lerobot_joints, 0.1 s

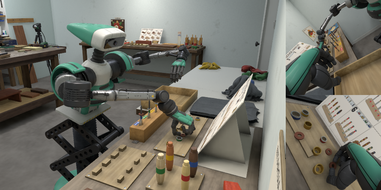R joints 118 44 -107 99 78 -46 32, 621 -99 9, 2 1 -100, 87 50 2, 8, tips 17 28 107, 18 60 108, 6 43 72, -10 41 63, -21 39 58. L joints 71 91 -41 106 147 -81 -68, 427 291 150, 3 -34 -94, -8 94 -34, 34, tips 15 -22 125, 21 -71 125, 4 -71 126, -12 -72 122, -27 -74 109. Torso joints 135. Base. Camera 901 -1038 524, -43 84 -32, 89 45 0
{"right_j1.pos": 118.2, "right_j2.pos": 44.5, "right_j3.pos": -107.2, "right_j4.pos": 98.9, "right_j5.pos": 78.1, "right_j6.pos": -45.8, "right_j7.pos": 32.1, "right_grip.pos": 9, "right_thumb_x.pos": 17.2, "right_thumb_y.pos": 28.4, "right_thumb_z.pos": 106.8, "right_index_x.pos": 18.0, "right_index_y.pos": 60.5, "right_index_z.pos": 108.2, "right_middle_x.pos": 6.3, "right_middle_y.pos": 43.2, "right_middle_z.pos": 71.6, "right_ring_x.pos": -9.6, "right_ring_y.pos": 40.6, "right_ring_z.pos": 63.4, "right_little_x.pos": -21.2, "right_little_y.pos": 39.3, "right_little_z.pos": 57.5, "left_j1.pos": 70.5, "left_j2.pos": 91.0, "left_j3.pos": -41.2, "left_j4.pos": 105.8, "left_j5.pos": 147.2, "left_j6.pos": -80.5, "left_j7.pos": -67.8, "left_grip.pos": 36, "left_thumb_x.pos": 15.2, "left_thumb_y.pos": -21.9, "left_thumb_z.pos": 124.6, "left_index_x.pos": 21.0, "left_index_y.pos": -71.3, "left_index_z.pos": 125.3, "left_middle_x.pos": 4.0, "left_middle_y.pos": -71.2, "left_middle_z.pos": 125.6, "left_ring_x.pos": -12.4, "left_ring_y.pos": -72.2, "left_ring_z.pos": 121.6, "left_little_x.pos": -27.4, "left_little_y.pos": -74.3, "left_little_z.pos": 109.2, "t1.pos": 135.3, "forward.pos": 0.0, "left.pos": 0.0, "turn_left.pos": 0.0}

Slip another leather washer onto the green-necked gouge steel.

{"right_j1.pos": 119.8, "right_j2.pos": 44.9, "right_j3.pos": -106.8, "right_j4.pos": 99.4, "right_j5.pos": 79.7, "right_j6.pos": -47.0, "right_j7.pos": 31.2, "right_grip.pos": 7, "right_thumb_x.pos": 17.2, "right_thumb_y.pos": 29.2, "right_thumb_z.pos": 106.0, "right_index_x.pos": 18.2, "right_index_y.pos": 57.9, "right_index_z.pos": 107.7, "right_middle_x.pos": 6.3, "right_middle_y.pos": 43.1, "right_middle_z.pos": 71.6, "right_ring_x.pos": -9.7, "right_ring_y.pos": 40.6, "right_ring_z.pos": 63.4, "right_little_x.pos": -21.0, "right_little_y.pos": 39.3, "right_little_z.pos": 57.9, "left_j1.pos": 70.7, "left_j2.pos": 91.0, "left_j3.pos": -41.1, "left_j4.pos": 105.8, "left_j5.pos": 147.2, "left_j6.pos": -80.6, "left_j7.pos": -67.7, "left_grip.pos": 36, "left_thumb_x.pos": 14.8, "left_thumb_y.pos": -22.4, "left_thumb_z.pos": 125.0, "left_index_x.pos": 21.0, "left_index_y.pos": -71.7, "left_index_z.pos": 125.4, "left_middle_x.pos": 4.1, "left_middle_y.pos": -71.4, "left_middle_z.pos": 125.6, "left_ring_x.pos": -12.5, "left_ring_y.pos": -72.3, "left_ring_z.pos": 121.7, "left_little_x.pos": -27.4, "left_little_y.pos": -74.5, "left_little_z.pos": 109.3, "t1.pos": 134.5, "forward.pos": 0.0, "left.pos": 0.0, "turn_left.pos": 0.0}
